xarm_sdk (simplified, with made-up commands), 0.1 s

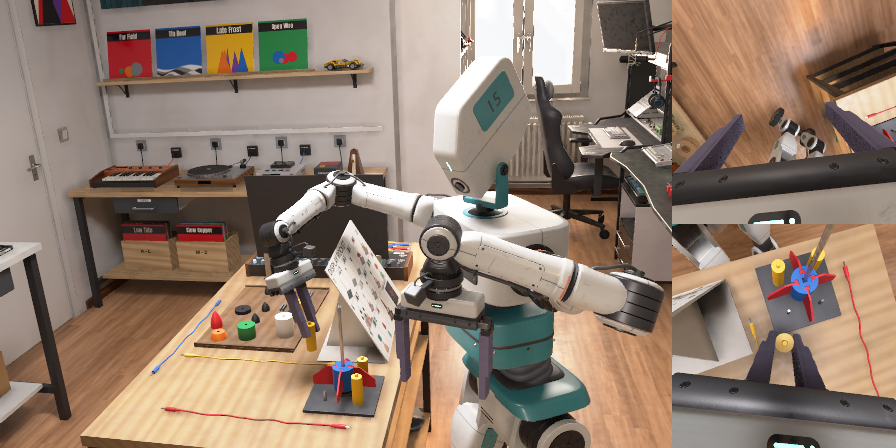R 467 -167 136, -20 27 -94, 81 58 -1, 24. L 365 393 283, 0 0 -100, 70 -71 0, 128. Base. Camera 780 1282 890, -25 -92 -31, -96 29 -7
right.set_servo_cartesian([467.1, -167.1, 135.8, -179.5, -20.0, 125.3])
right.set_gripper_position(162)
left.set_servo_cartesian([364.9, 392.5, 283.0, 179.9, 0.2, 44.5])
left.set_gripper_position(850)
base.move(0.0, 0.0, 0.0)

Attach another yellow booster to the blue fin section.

right.set_servo_cartesian([442.9, -125.6, 120.8, -179.5, -20.0, 132.8])
right.set_gripper_position(1)
left.set_servo_cartesian([365.0, 392.7, 282.6, 179.9, 0.3, 44.5])
